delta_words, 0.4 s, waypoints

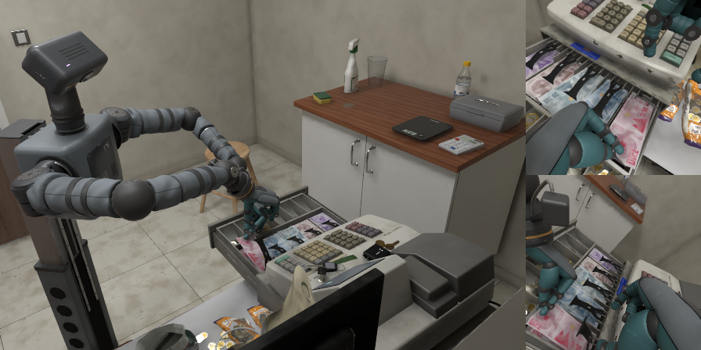R -31 694 959, 0 100 0, 84 0 55, 30, tips 15 16 124, 15 78 126, 6 43 74, -10 40 66, -21 39 60. L -80 808 1038, -36 72 -59, -93 -34 15, 0, tips 6 -45 124, 19 -43 123, 6 -46 63, -10 -43 56, -22 -42 51. Camera 922, -2 50 87, 100 4 0

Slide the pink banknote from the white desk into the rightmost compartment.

R right 0 open 1t500499500i500500500m500500500r500500500l500500499 L right 5 down 10 near 8 tipright 1t509486496i500506497m501501500r500500501l500500500
